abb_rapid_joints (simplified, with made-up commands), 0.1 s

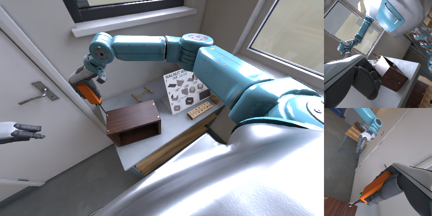R joints 89 20 -85 84 83 -48 3, 536 35 1140, 8 12 -99, 49 86 14, 38, tips 11 12 128, 23 65 129, 3 64 135. L joints 75 52 -76 71 137 -80 -102, 480 245 1088, 9 -36 -93, 32 89 -32, 0, tips 21 -44 81, 17 -48 124, 6 -43 74. Torso joints 419. Base. Head -34 52. Camera 95 -42 1469, 51 -34 -79, -55 -83 0
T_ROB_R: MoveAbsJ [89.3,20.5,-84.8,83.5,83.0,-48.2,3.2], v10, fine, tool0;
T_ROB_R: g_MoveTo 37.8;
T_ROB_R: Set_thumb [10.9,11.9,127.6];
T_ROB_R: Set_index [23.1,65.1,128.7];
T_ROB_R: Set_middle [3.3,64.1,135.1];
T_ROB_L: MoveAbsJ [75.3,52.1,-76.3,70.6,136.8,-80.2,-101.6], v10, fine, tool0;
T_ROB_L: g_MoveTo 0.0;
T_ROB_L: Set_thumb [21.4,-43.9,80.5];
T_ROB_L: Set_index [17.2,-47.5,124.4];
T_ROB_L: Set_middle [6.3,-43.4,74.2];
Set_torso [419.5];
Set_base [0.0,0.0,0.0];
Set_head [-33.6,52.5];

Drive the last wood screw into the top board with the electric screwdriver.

T_ROB_R: MoveAbsJ [88.2,20.5,-85.4,83.1,82.2,-47.3,3.2], v80, fine, tool0;
T_ROB_R: g_MoveTo 23.1;
T_ROB_R: Set_thumb [12.0,28.4,127.6];
T_ROB_R: Set_index [21.6,56.3,127.3];
T_ROB_R: Set_middle [3.8,51.4,131.1];
T_ROB_L: MoveAbsJ [75.4,51.8,-76.3,70.0,136.8,-80.5,-101.7], v30, fine, tool0;
T_ROB_L: Set_thumb [22.0,-44.5,80.9];
T_ROB_L: Set_index [17.1,-47.3,124.7];
T_ROB_L: Set_middle [6.6,-43.7,74.2];
